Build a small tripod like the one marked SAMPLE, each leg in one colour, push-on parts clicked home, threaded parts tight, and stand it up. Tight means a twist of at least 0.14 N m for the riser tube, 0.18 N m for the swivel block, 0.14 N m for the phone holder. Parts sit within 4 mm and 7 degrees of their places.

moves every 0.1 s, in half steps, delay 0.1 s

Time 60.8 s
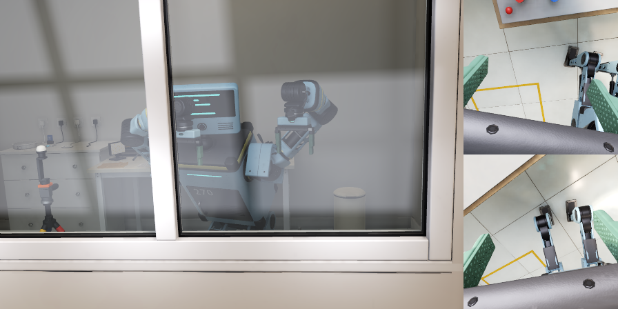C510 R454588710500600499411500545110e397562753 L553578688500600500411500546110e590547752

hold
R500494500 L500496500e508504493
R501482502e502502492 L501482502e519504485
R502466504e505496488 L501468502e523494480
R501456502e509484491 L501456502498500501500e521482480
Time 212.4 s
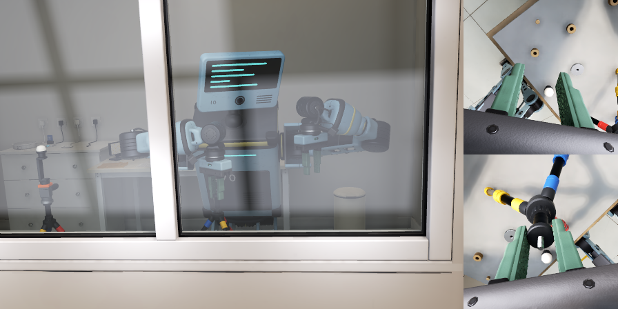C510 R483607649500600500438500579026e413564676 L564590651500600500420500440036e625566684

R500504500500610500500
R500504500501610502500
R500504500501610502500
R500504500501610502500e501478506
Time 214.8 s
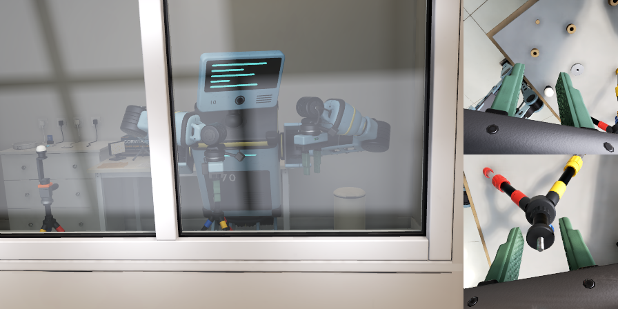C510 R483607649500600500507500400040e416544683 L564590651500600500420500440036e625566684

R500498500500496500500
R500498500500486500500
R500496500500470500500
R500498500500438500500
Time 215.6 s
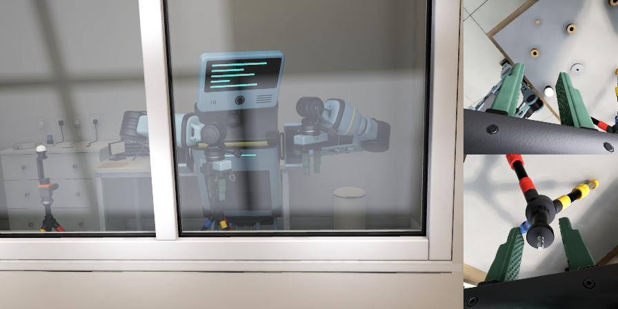C510 R484607649500600500573500431040e415548681 L564590651500600500420500440036e625566684

R500500500500392500500
R499500498500392500500e497516495
R500500500502392499500
R500500500502392499500
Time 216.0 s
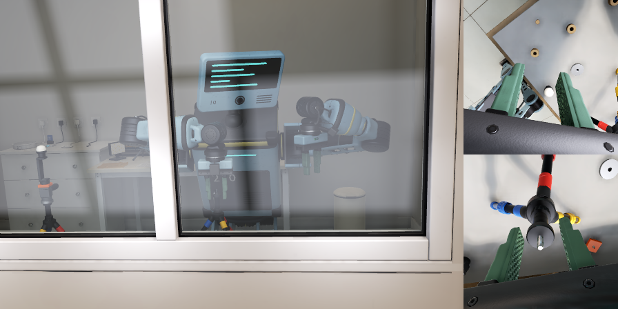C510 R483607648500600500600500504040e414552680 L564590651500600500420500440036e625566684

R500500500500392500500
R500500500500392500500
R500500500500392500500
R500500500499392498500e498514496
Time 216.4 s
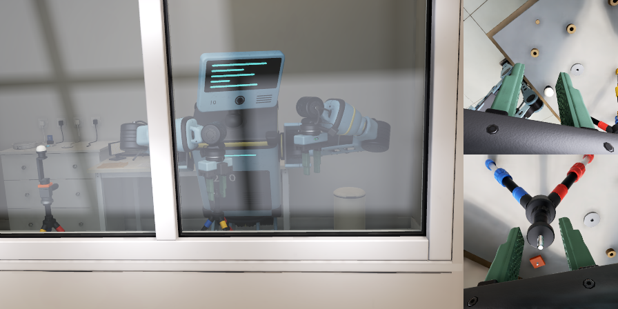C510 R483607649500600500567500575040e413557678 L564590651500600500420500440036e625566684

R500500500500392500500
R500500500500390500500
R502500499502390499500
R500500500502392499500e503510496
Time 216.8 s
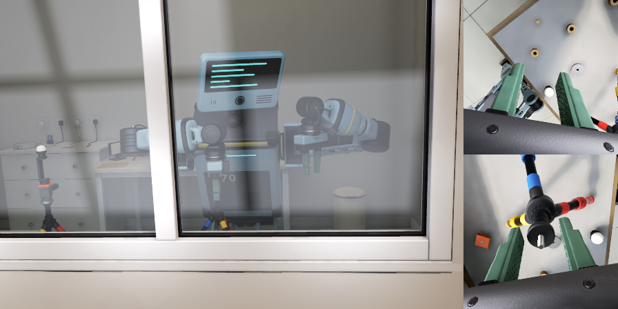C510 R484607649500600500492500600040e413561677 L564590651500600500420500440036e625566684

R500500500500392500500
R500500500500392500500
R500502500500392500500
R500500500500392500500
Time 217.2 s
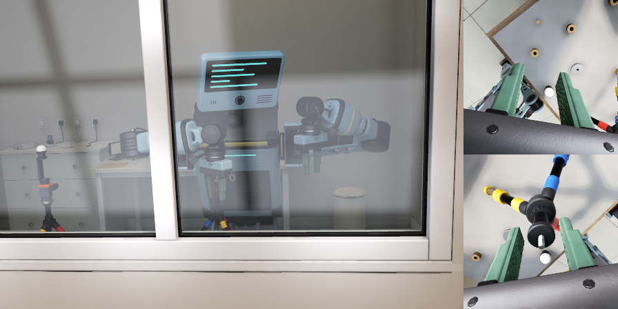C510 R484607649500600500423500564040e413564676 L564590651500600500420500440036e625566684

R500500500500392500500
R500500500500392500500e497510499
R500500500502392499500
R500500500502392499500
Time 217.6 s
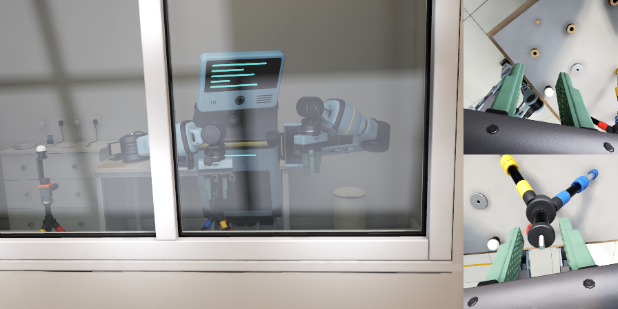C510 R484607649500600500401500489040e414567676 L564590651500600500420500440036e625566684

R500502500500398500500
R500500500500430500500
R500500500500466500500
hold
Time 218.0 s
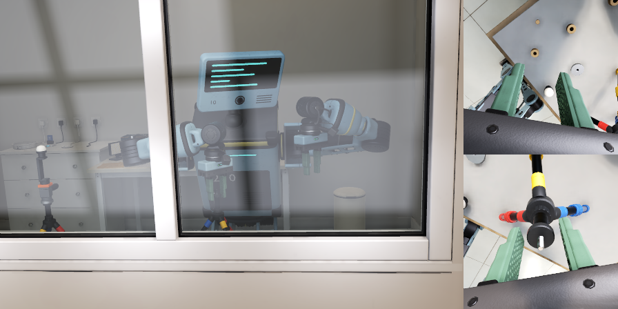C510 R484607649500600500425500434040e414569675 L564590651500600500420500440036e625566684

R500500500500498500500
hold
hold
R500500500500500500460
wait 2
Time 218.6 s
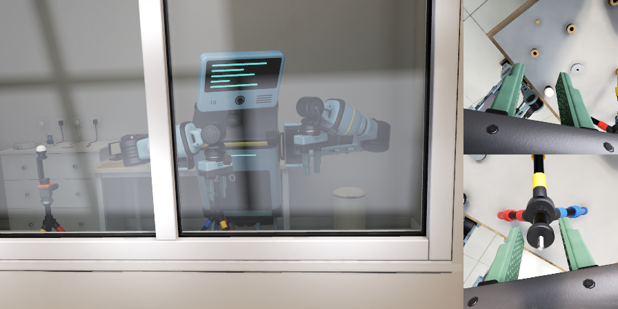C510 R484607648500600500427500432033e414569675 L564590651500600500420500440036e625566684

hold
hold
hold
R500502500500508500500
R500504500500524500500
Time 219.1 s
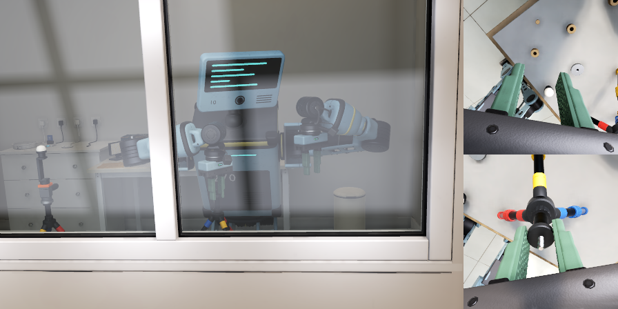C510 R484607648500600500426500432026e414569675 L564590651500600500420500440036e625566684

R500506500500550500500e496490502
R500506500500582500500
R500506500500602500500
R500506500500608500500
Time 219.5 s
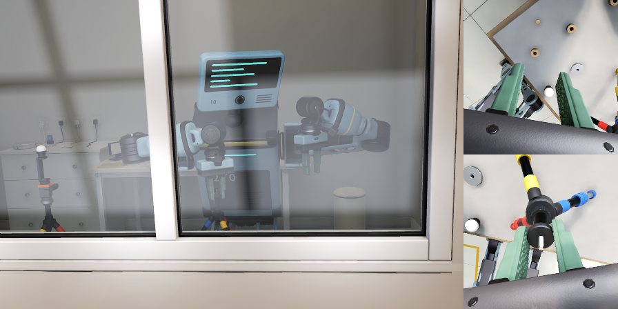C510 R484607649500600500404500471026e414568676 L564590651500600500420500440036e625566684

R500506500500610500500
R500506500500612500500e496484505
R500506500500612500500
R500504500500610500500
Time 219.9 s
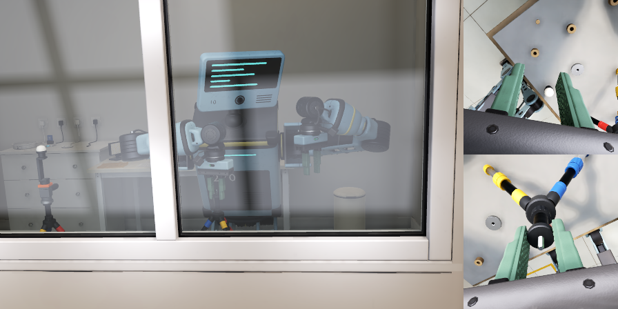C510 R483607649500600500413500549026e413565676 L564590651500600500420500440036e626566684

R500504500501610502500
R500504500501612502500
R500504500500612500500
R500506500500610500500e500482504
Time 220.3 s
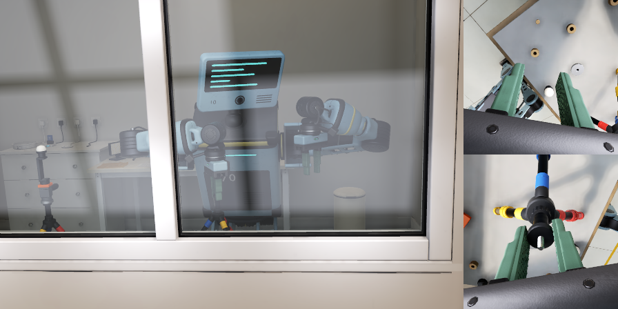C510 R483607649500600500476500597026e413563677 L564590651500600500420500440036e625566684

R500504500501610502500
R500504500501610502500
R500504500501610502500
R500504500501610502500
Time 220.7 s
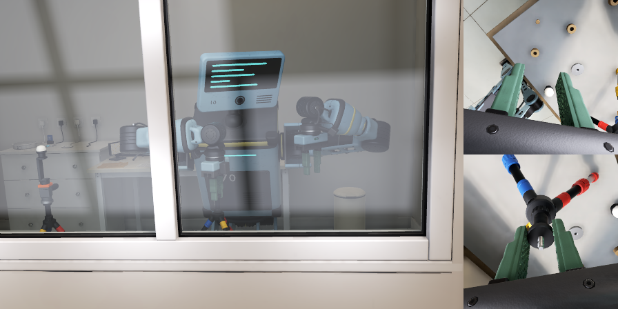C510 R483607649500600500553500585026e413559678 L564590651500600500420500440036e625566684

R500504500500610500500e503480505
R500504500500612500500
R500504500500612500500
R502504499501610502500
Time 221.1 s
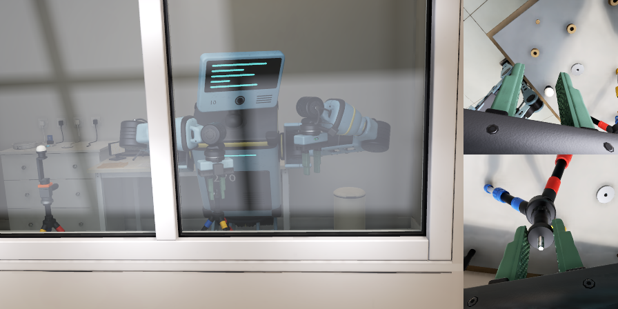C510 R483607649500600500598500519026e413555679 L564590651500600500420500440036e625566684

R500504500501610502500e506478506
R499504498500610500500
R499504498500610500500
R499504498501610502500e505476509
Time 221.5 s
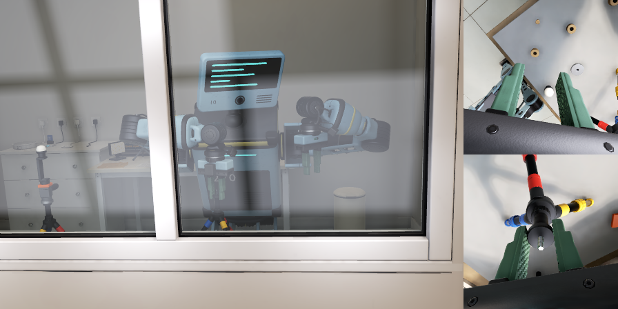C510 R484607649500600500582499442026e414551680 L564590651500600500420500440036e625566684

R500504500501610502500
R500504500500610500500
R498504501500586500500
R498504501501542502500
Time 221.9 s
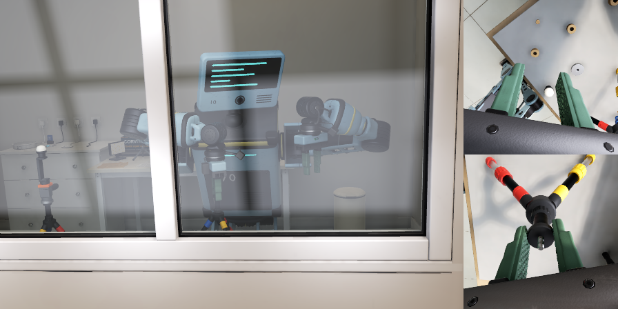C510 R484607649501600500516500401026e415546682 L564590651500600500420500440036e625566684

R500504500501512502500
hold
hold
R498504501500498500514
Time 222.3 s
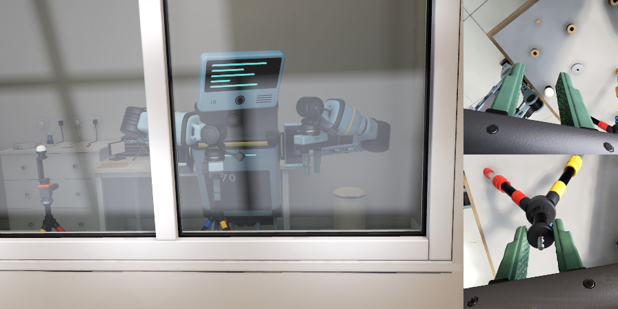C510 R484607649500600500505500400026e415545682 L564590651500600500420500440036e625566684

hold
hold
hold
R502500499500494500500
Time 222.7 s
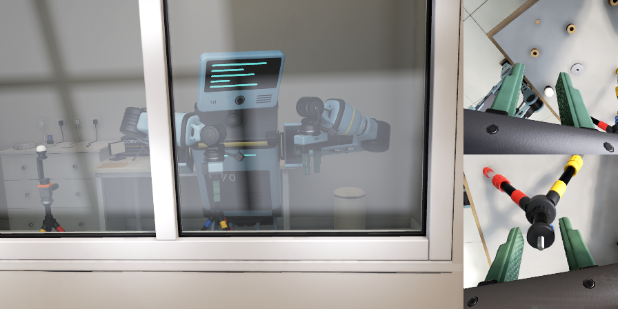C510 R483608649500600500506500400040e415545682 L564590651500600500420500440036e625566684

R502496499500480500500
R502496499500454500500
R500498500500420500500
R500500500500398500500e496518493
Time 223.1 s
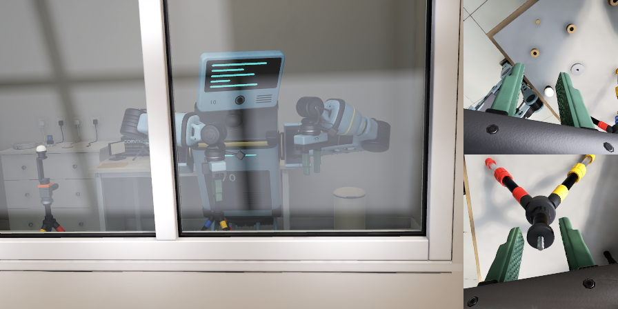C510 R484607649500600500530500405040e415546682 L564590651500600500420500440036e625566684

R500500500500392500500
R500500500500392500500
R500500500500390500500
R499500498500390500500
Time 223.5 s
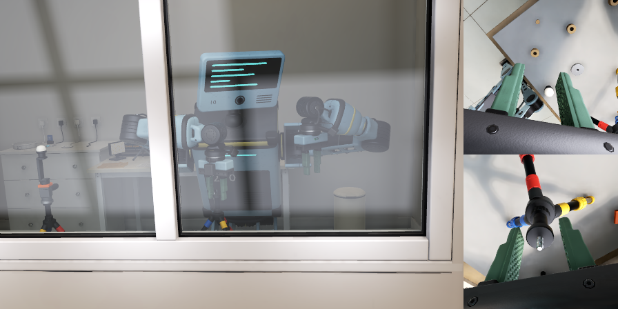C510 R484607649500600500589500455040e414550680 L564590651500600500420500440036e625566684

R499500498500392500500e495516496
R500500500500392500500
R500500500500390500500
R500500500502390499500
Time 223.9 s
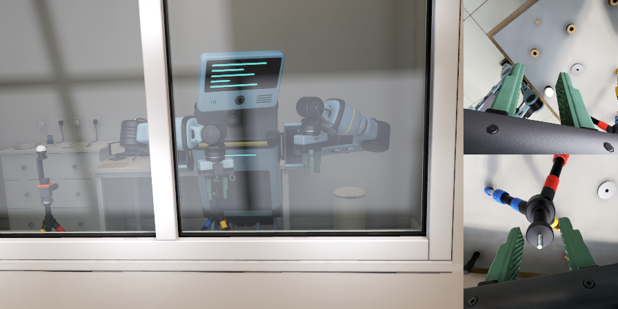C510 R484607648500600500594500534040e414555679 L564590651500600500420500440036e625566684

R500500500502390499500
R500500500500390500500
R500500500500390500500e501510497
R500500500500390500500
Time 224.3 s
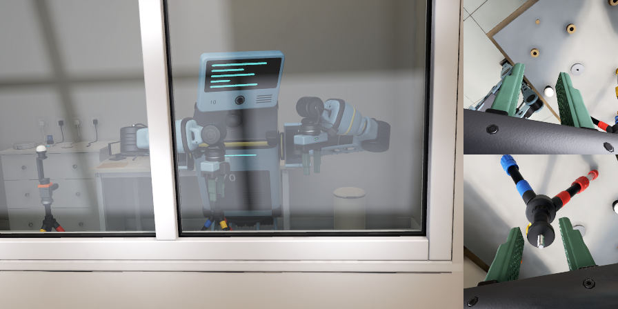C510 R484607648500600500540500592040e413560677 L564590651500600500420500440036e625566684

R500500500500392500500
R500500500500412500500
R500500500500450500500
R500500500500480500500
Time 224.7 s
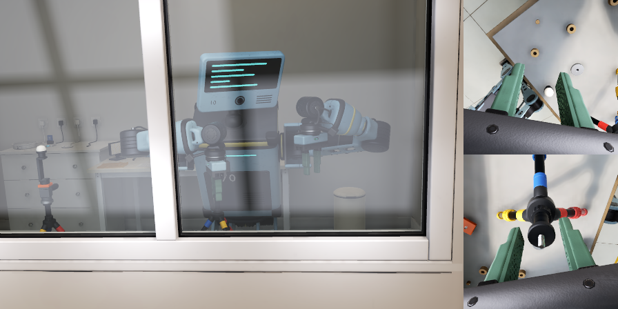C510 R484607648500600500472500596040e413562677 L564590651500600500420500440036e625566684

hold
hold
R500500500502500499460
hold
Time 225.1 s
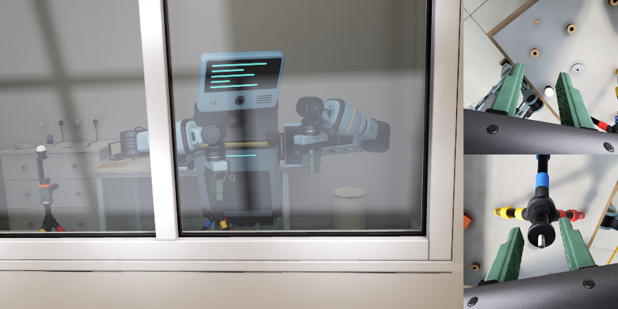C510 R484607648500600500468500595039e413563677 L564590651500600500420500440036e625566684

hold
hold
R500502500500504500500
R500504500500516500500
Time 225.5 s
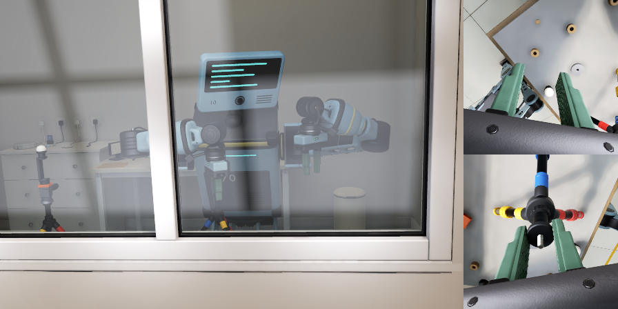C510 R484607648500600500468500595026e413563677 L564590651500600500420500440036e625566684

R500508500500534500500
R500508500500566500500
R500508500500596500500e502482504
R500508500500608500500
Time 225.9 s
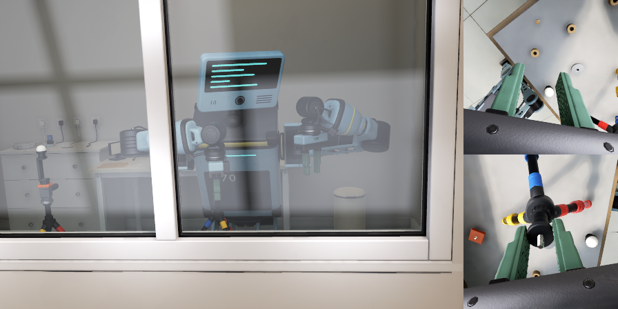C510 R484607648500600500503500600026e413562677 L564590651500600500420500440036e625566684

R500508500500612500500
R500508500501612502500
R500508500501612502500
R500508500501612502500
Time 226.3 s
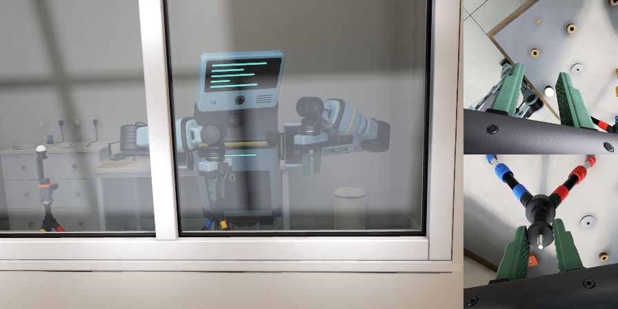C510 R484607648500600500575500567026e413558678 L564590651500600500420500440036e625566684

R500508500501612502500e501480506
R500508500501612502500e504476507
R501508502501612502500
R501508502501612502500
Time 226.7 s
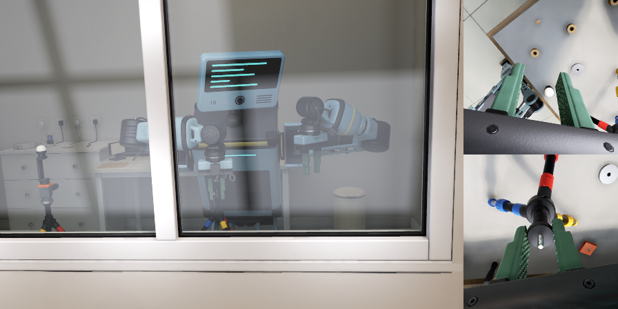C510 R484607648500600500600500491026e413554679 L564590651500600500420500440036e625566684

R500508500501610502500
R500508500501612502500
R500508500501606502500e507476508
R500508500500568500500
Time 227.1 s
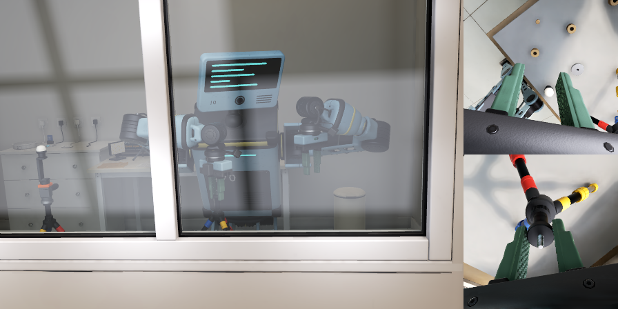C510 R484607648500600500563500423027e414550680 L564590651500600500420500440036e625566684

R500506500500530500500
hold
hold
R500504500 L476534497500500500522e495496496
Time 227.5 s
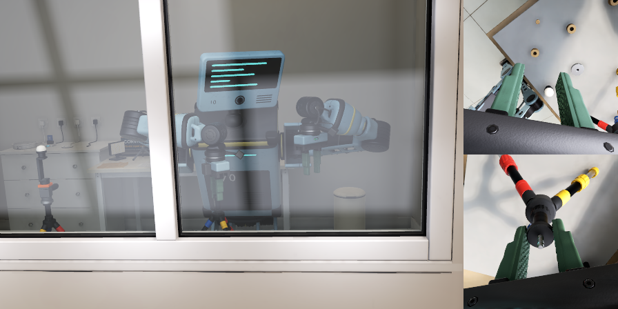C510 R484607648500600499546499411026e415548681 L564590651500600500420500440036e625566684

R500500500500504500518 L452566496e488500486
L443580495e479512475
R498496501 L443580495e474522469
R498472501 L442580498e470526466
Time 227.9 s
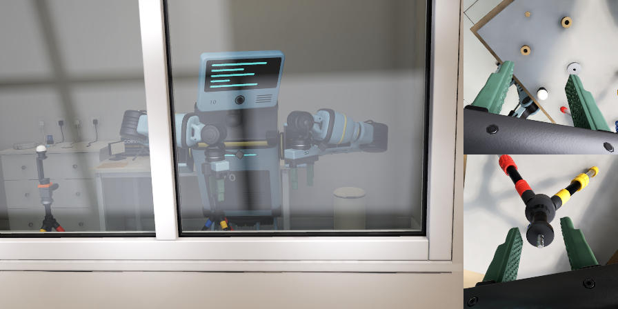C510 R484607648500600499545499411044e415547681 L555604650500600500420500440058e623567681

R494450497500498500500 L442578498498502501500e467528465
R474464487500488500500 L442578498e463530466
R453498476502478499510 L442580498e464532467
R432526464502470499500 L441578496e459532468
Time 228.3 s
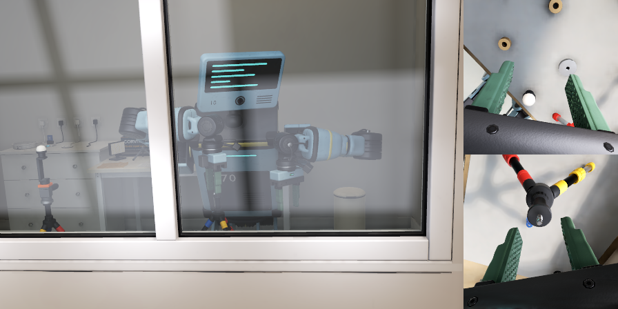C510 R480600647500600500550499414044e413545683 L542621650500600500419500441058e615573674

R420542457500466500500 L440578494e455534468
R415552458500464500500 L443580495501500502500e454538470
R416550459500464500500 L443578497e453538473
R418550458498464501500 L449580498e453542478
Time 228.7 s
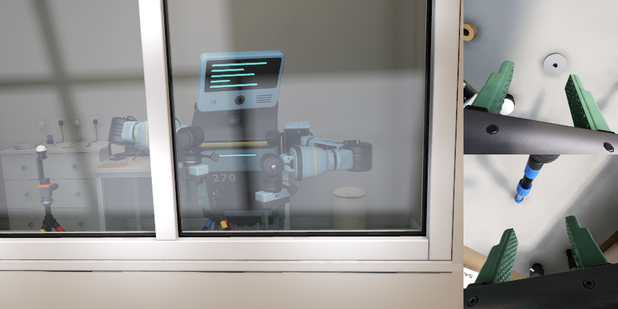C510 R463609638501600500570500429054e403553684 L530638649500600500420500441058e605580667

R417548457498462501500 L458576498e461538483
R417548457500462500500 L476548497e477526492
R418550458500464500500 Le495510498
R418548458500464500500
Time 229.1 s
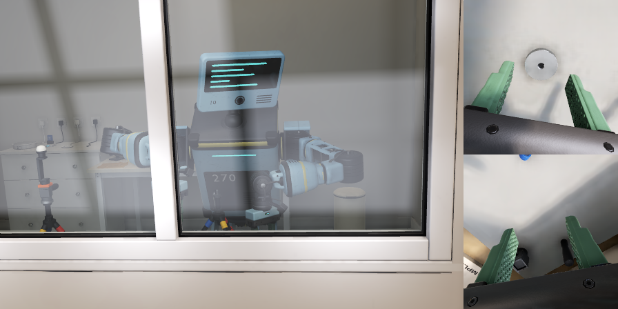C510 R445620629501600500587500451054e395561686 L522651649500600500420500440058e597588663

R416550459500462500500
R418548458500462500500
R418548458498464501500
R418550458498464501500
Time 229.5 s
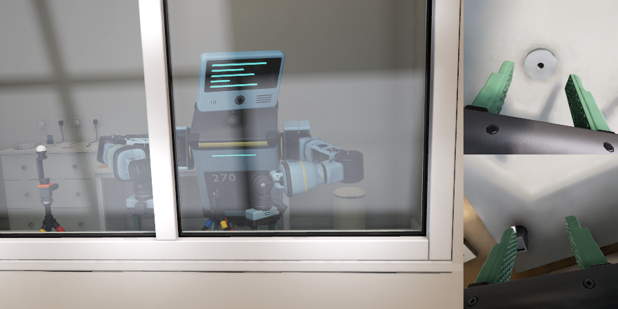C510 R427630621500600501597500476054e390569687 L523651649500600500420500441058e597588663

R423546460500458500500
R453528476500434500500
R484510493497408499500
R500500500497394499500
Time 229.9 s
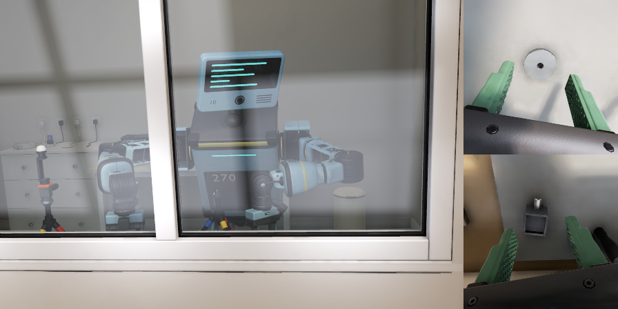C510 R414638614500600500599500517054e390575687 L523651649500600500420500441058e597588663

R502498499500390500500e502500499
R502498499500390500500
R502500499500390500500
R500500500500392500500
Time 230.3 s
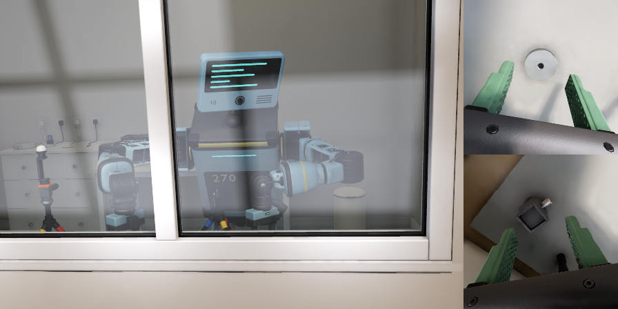C510 R414638614500600500556500583054e390576687 L523651649500600500420500441058e597588663

R500502500502400499500
R500512500502436499500
R501520502500476500500
R501516502e500498500
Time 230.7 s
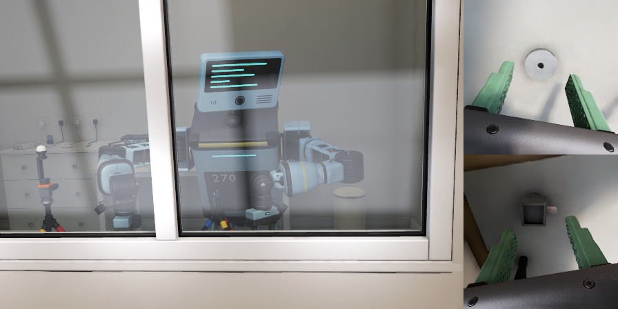C510 R414640614500600500501500600054e390577687 L523651649500600500420500441058e597588663

hold
hold
hold
L500520500
